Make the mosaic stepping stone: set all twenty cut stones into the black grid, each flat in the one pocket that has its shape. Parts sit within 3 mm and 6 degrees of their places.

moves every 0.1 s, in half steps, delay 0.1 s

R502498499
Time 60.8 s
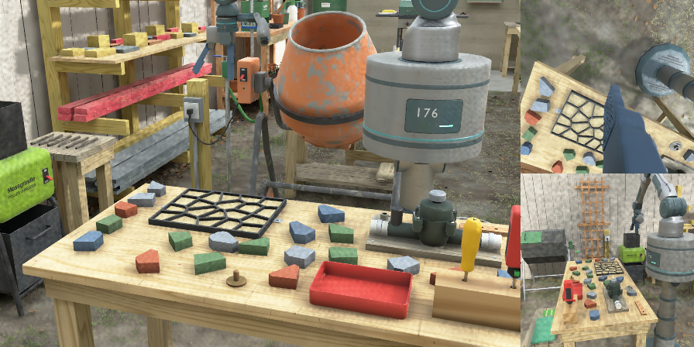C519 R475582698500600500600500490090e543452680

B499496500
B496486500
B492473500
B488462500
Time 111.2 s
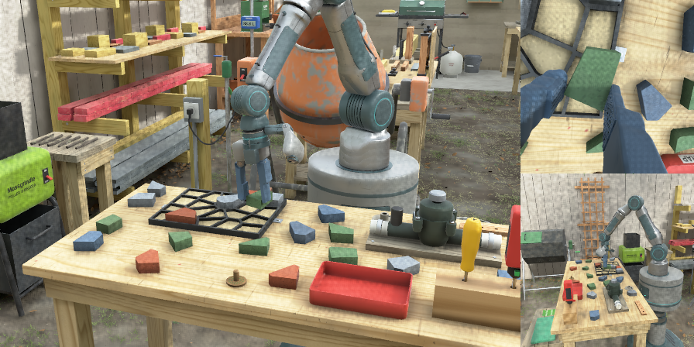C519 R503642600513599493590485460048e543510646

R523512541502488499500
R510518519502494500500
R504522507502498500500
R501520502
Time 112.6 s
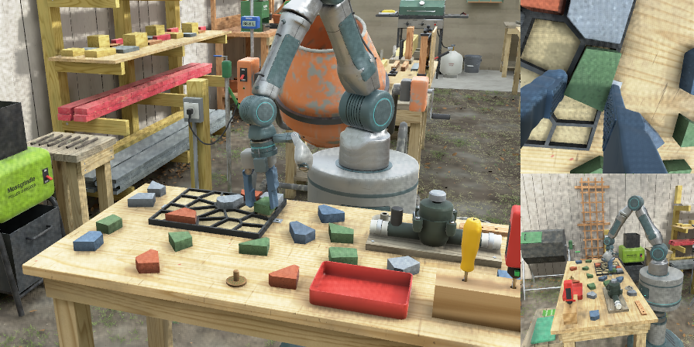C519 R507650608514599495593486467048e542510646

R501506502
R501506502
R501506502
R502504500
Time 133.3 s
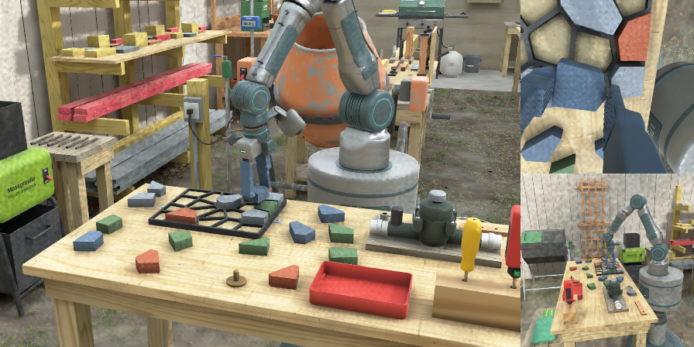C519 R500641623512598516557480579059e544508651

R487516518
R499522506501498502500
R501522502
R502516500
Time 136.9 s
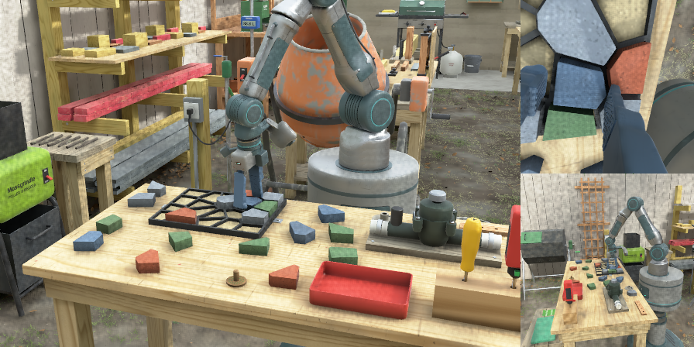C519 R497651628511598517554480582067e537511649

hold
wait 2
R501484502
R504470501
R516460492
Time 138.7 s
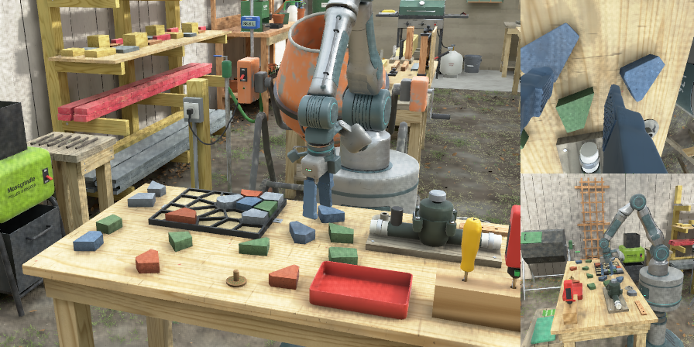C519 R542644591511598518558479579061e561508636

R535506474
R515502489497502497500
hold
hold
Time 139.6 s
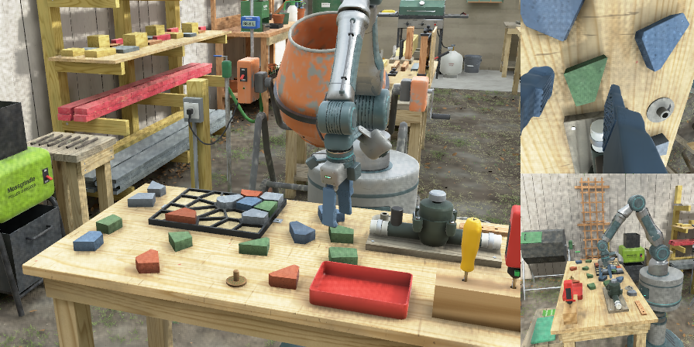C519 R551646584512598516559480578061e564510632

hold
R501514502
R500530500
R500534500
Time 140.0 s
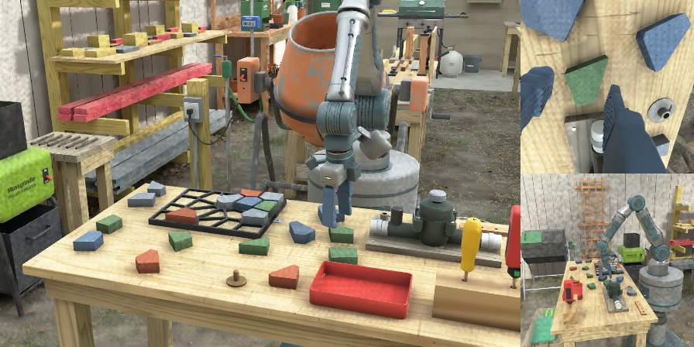C519 R551647584512598516559480578061e563510631

R500526500
R501518502
R501510502
R500506500
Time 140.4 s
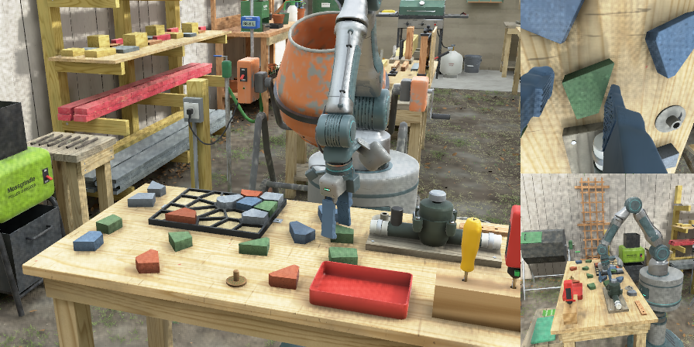C519 R551653583512598517559479578061e562513626

hold
R498498500
R500496500500500500479
hold
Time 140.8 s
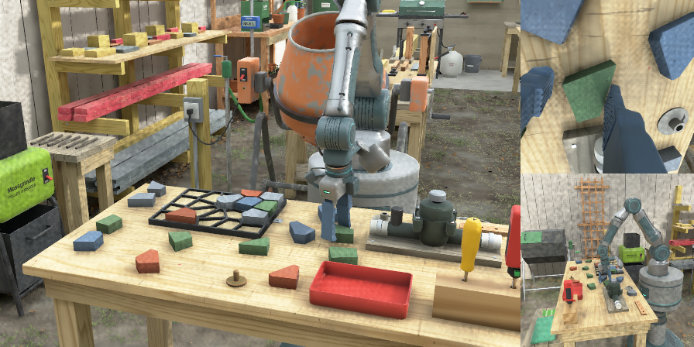C519 R550654583512598516559479578061e561514625

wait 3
R501498502
hold
hold
R501480502
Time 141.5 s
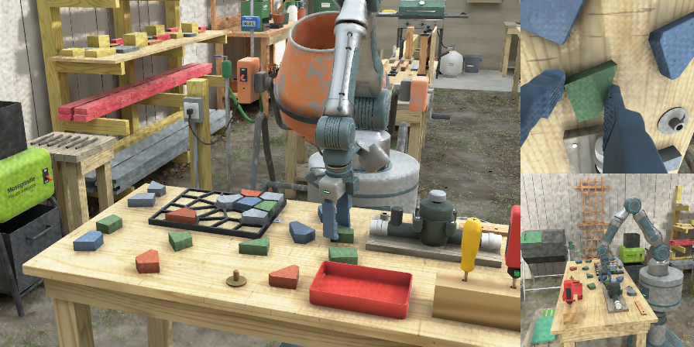C519 R550654583512598517559479578050e561514625

R499462504
R484448506500508502500
R465446510500518500500
R430454516500534500500
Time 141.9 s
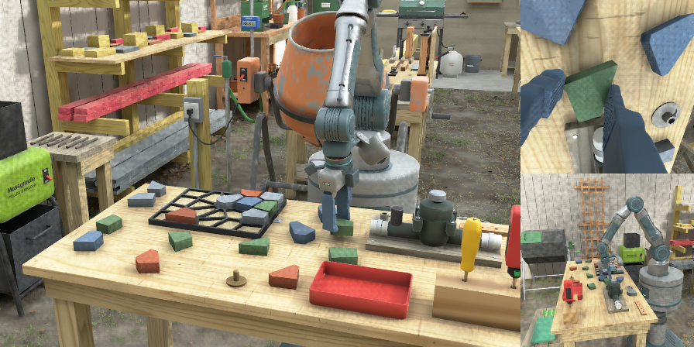C519 R549648584512598516560480577050e562511630

R402466523500546500500
R386482528500554500500
R384492529500554502500
R382498527500556502500
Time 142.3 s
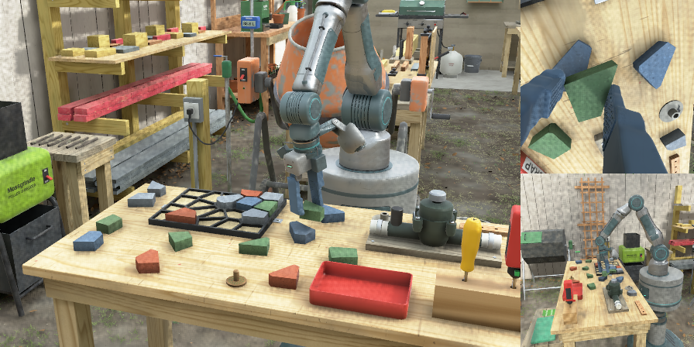C519 R534641587517598512578479559050e554510637

R382498527501556502500
R380498526501556502500
R381498524500554502500
R379498524500554502500
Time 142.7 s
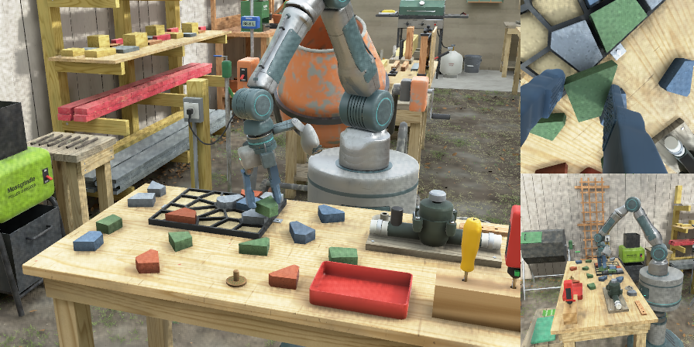C519 R505641593521598504596479518050e541513640

R377498523501556502500
R377498523501556502500
R377498523499556504500
R374498525499556504500
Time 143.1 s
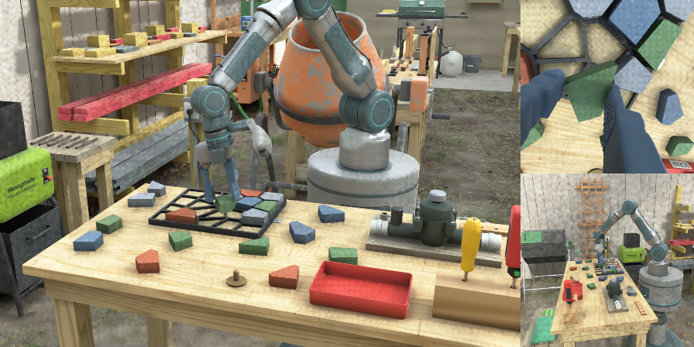C519 R479641598521598496595478478050e528519643

R374498525500556502500
R379504524500552502500
R390508520500548502500
R422510516499534504500
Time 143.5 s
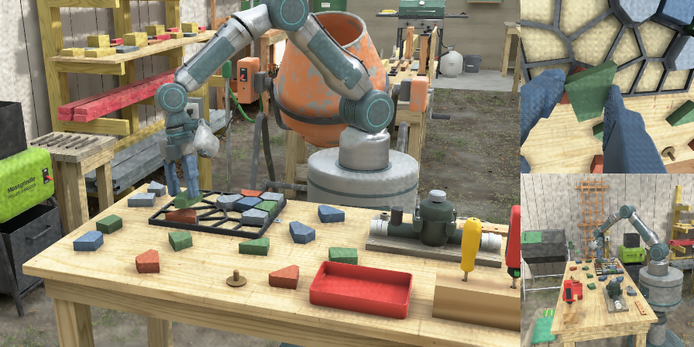C519 R456641603518598488581478446050e514527646

R454512509501520504500
R483518504501510502500
R496522499
R500520500
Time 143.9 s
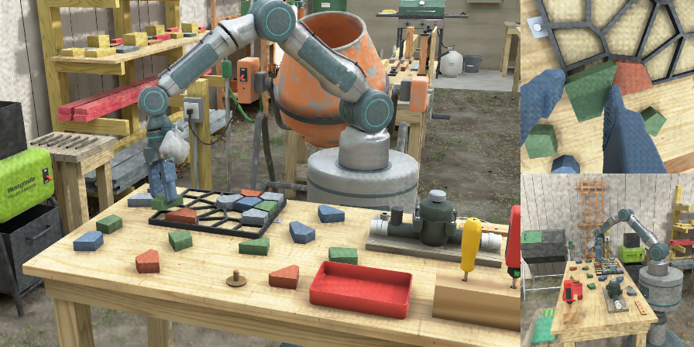C519 R441644606514598485567479429050e508533647

R502514500
R504506501
hold
hold
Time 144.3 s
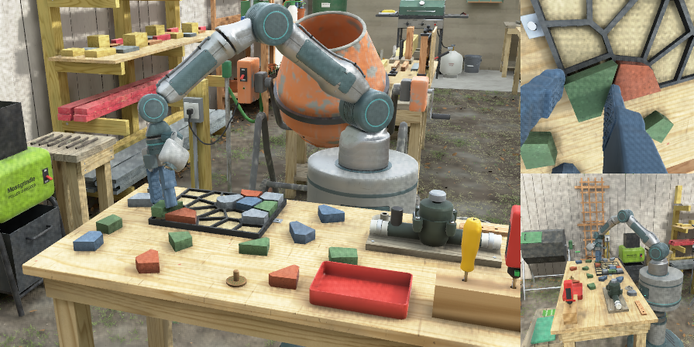C519 R440649606514598485567479428050e506535646

R501496502
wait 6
R503498503
R503500503
R501502502
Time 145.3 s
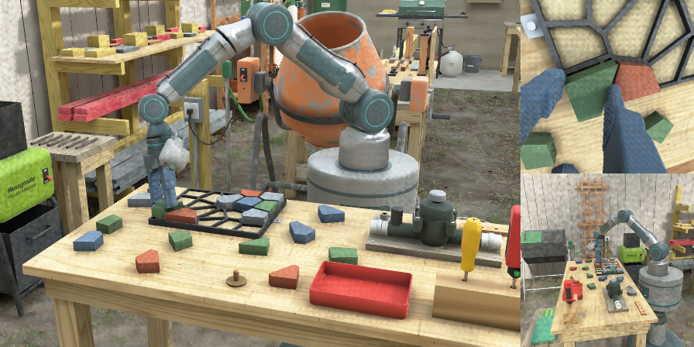C519 R440649606514598485567479429050e506535646

R501504502
R501506502
R502506500
R502506500
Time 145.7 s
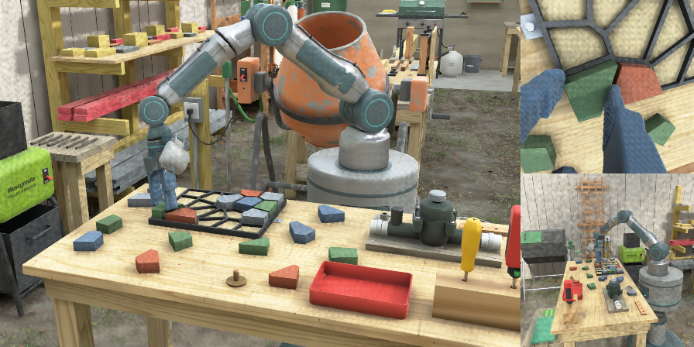C519 R440651606514598485567479429050e506536646

R501504502
hold
hold
R502496500
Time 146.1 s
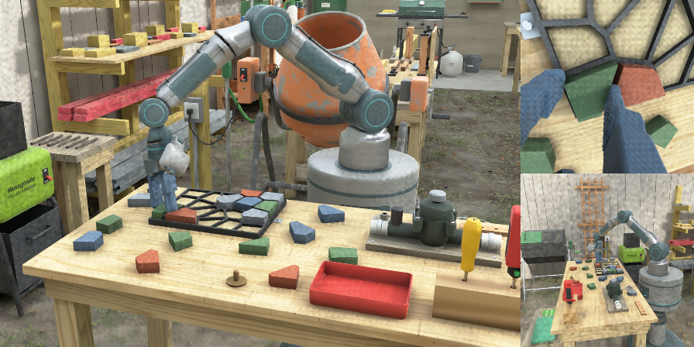C519 R440652606514598485567479429050e505537646

hold
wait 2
R501498502500500500510
R501498502500500500505
hold
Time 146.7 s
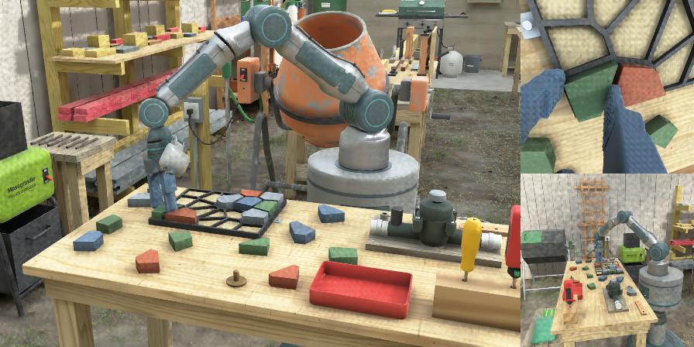C519 R440652606514598485567479429050e505537646

hold
hold
hold
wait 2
R504470501
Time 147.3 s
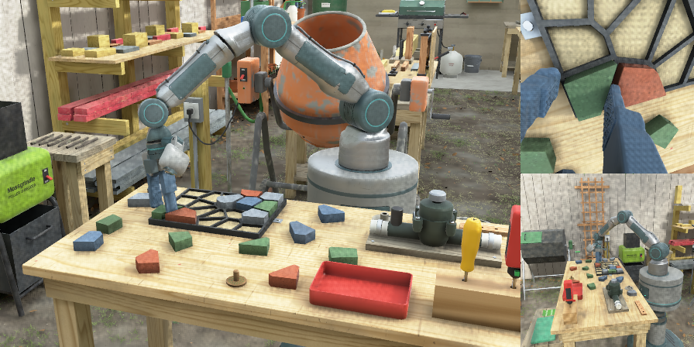C519 R440652606514598485567479429055e505537646

R504448501
R503456503
hold
hold
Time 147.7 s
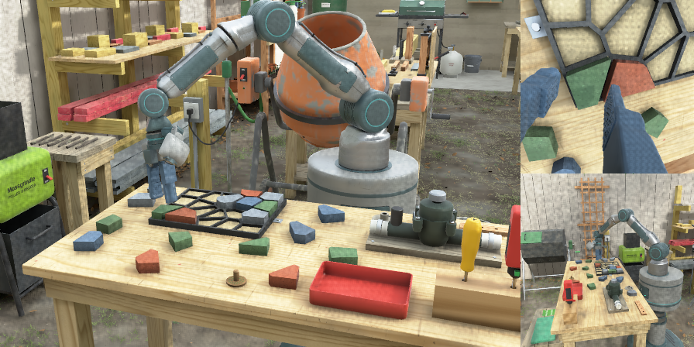C519 R440645606514598485567480429055e508533647

hold
B500499500
B497493500
B492482500
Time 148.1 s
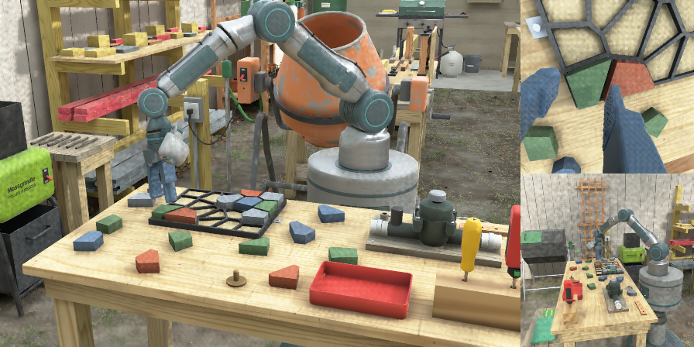C519 R440645606514598485567479429055e508534647

B485469500
R497498503498500500500 B480458500
B477450500
B475445500
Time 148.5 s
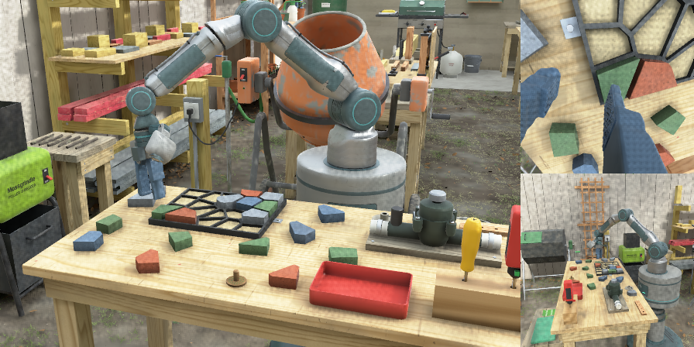C519 R429645612514598485567479429055e496534654

B474444500
B474446500
R506496501 B477451500
B481459500
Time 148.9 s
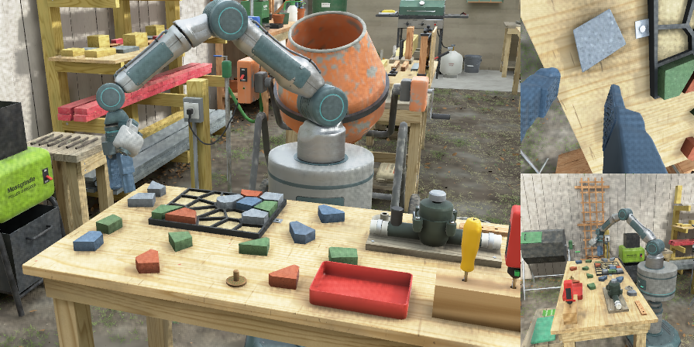C519 R407645625514598485567479429055e474534667

B486470500
B492483500
R504496501
hold
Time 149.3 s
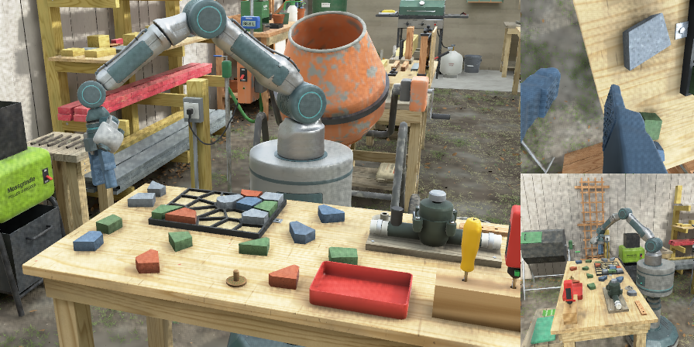C519 R395645633514598485567479429055e462533674

hold
hold
hold
hold
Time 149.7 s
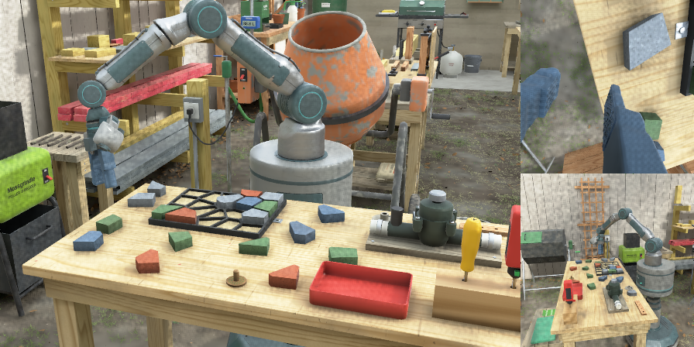C519 R394645633514598485567479429055e462534674

hold
R513492499500512500500
R525488498501526502503
R547490493503548503500
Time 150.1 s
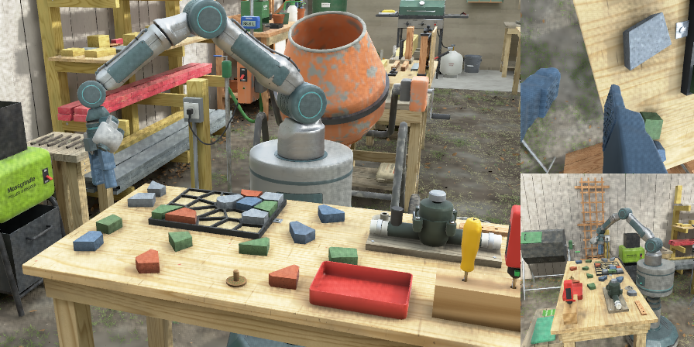C519 R394645633514598485566479428055e462533674

R564498491505568503500
R568502492505576503500
R563502495506570501500
R546500499504550501500
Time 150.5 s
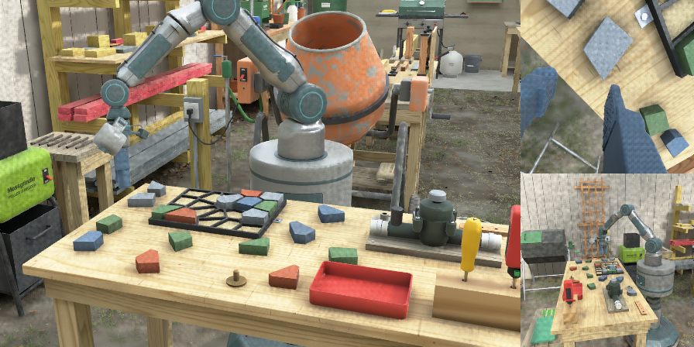C519 R405644631506598484533483407058e472523674

R527500498502530500500
R512498501500514500500
hold
hold
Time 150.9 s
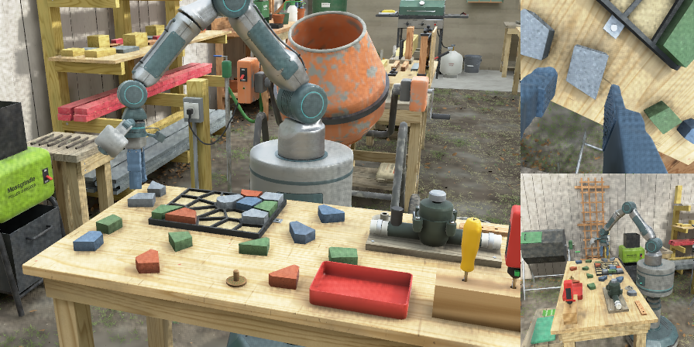C519 R413645630500599485501485401058e478520674

R503516503
R505536505
R505542505
R501534502502500500500
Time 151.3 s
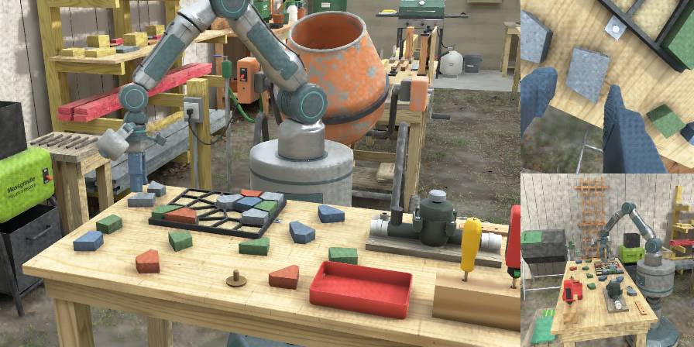C519 R413649630500599485501485401058e476521673

R501522502
R503514503500500500500
R503504505
R503500505
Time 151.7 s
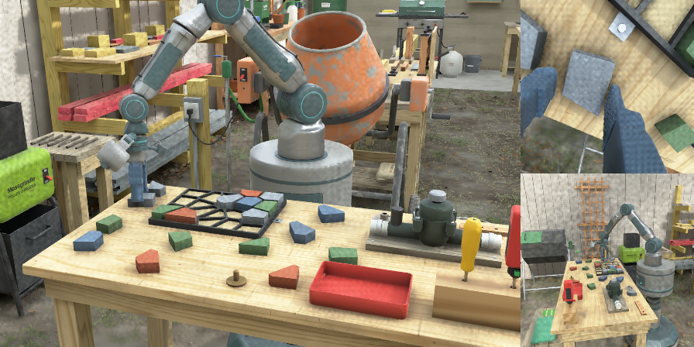C519 R413655631500599486501486401058e473524672

R501498502
hold
R502498500500500500479
hold
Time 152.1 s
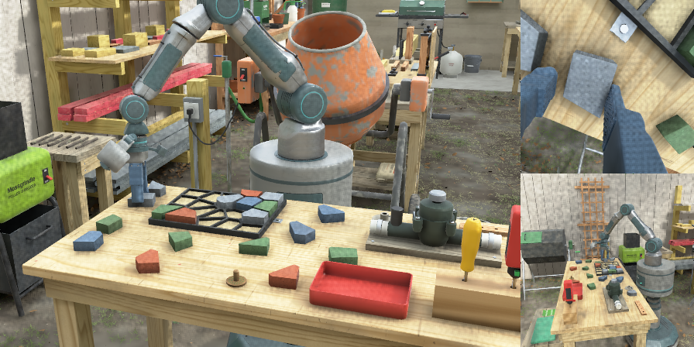C519 R413655631500599485501485401058e473524672

hold
R501496502
hold
hold
R501478502
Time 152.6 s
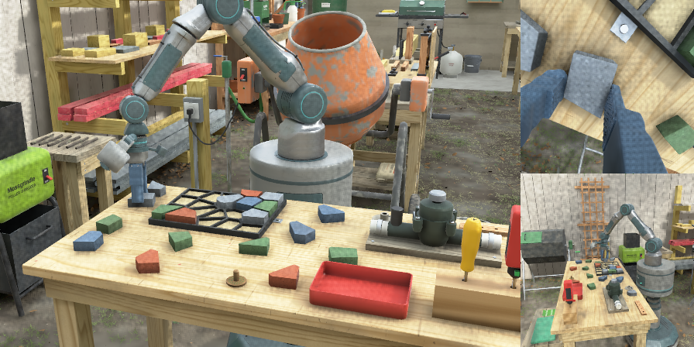C519 R413656631500599485501485401048e473524672

R504460501500498500500
R512446503500486500500
R521444505500472500500
R537452509500448500500
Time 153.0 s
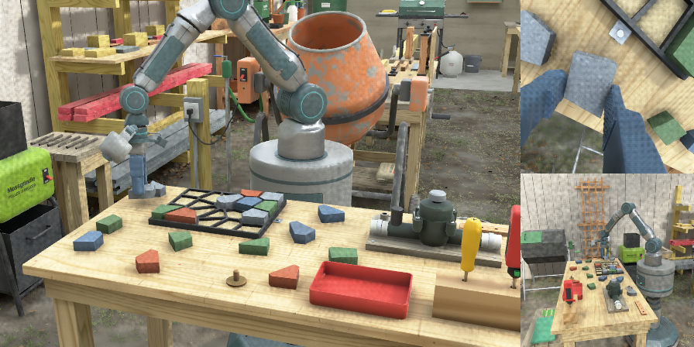C519 R414649631501599485505485401048e476521674

R552464513500426500500
R560480515500414498500
R561490519500412498500
R560498523500410498500
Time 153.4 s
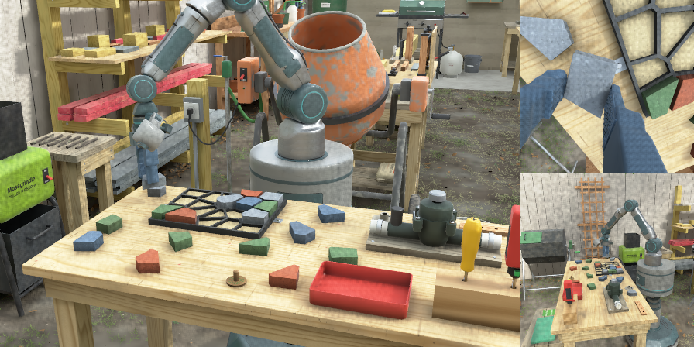C519 R425642634508599488558486420048e483516676

R559498527500410498500
R556496530500412498500
R554496532500412500500
R554496534502410500500
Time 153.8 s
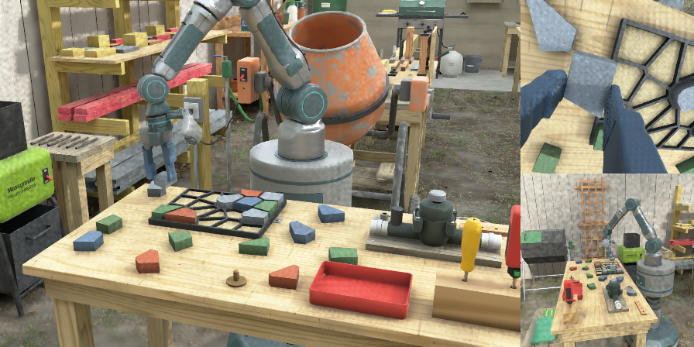C519 R437642639514599495595485472048e487513677

R549496535502410500500
R547496536502412499500
R542496537500412498500
R539496536500412500500
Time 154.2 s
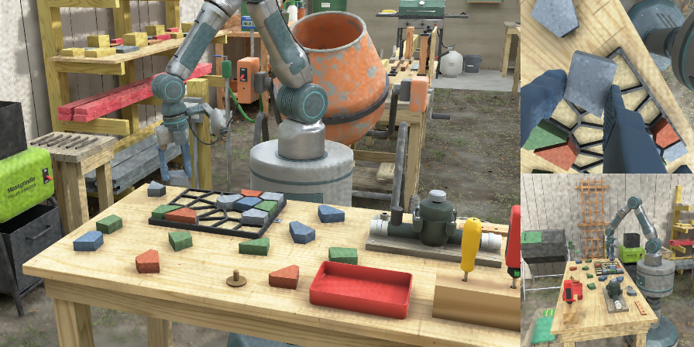C519 R447642646514599505592485537048e493510678

R535498535500412500500
R533502533502416500500
R528508529502424500500
R520510521500444500500
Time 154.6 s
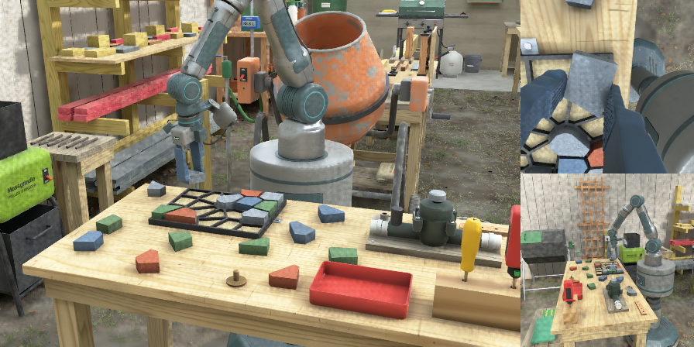C519 R454643653508599512552485584048e499507680

R512510511500468500500
R505516505500486500500
R501522502
R501520502
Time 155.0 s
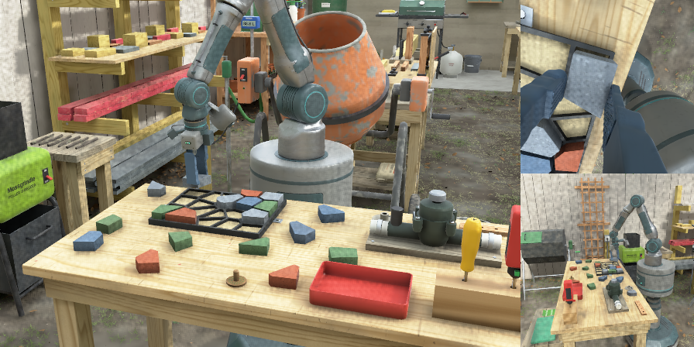C519 R456646655505599514532485593048e500506680

R501514502
R504506501
R502500500500500502500
hold
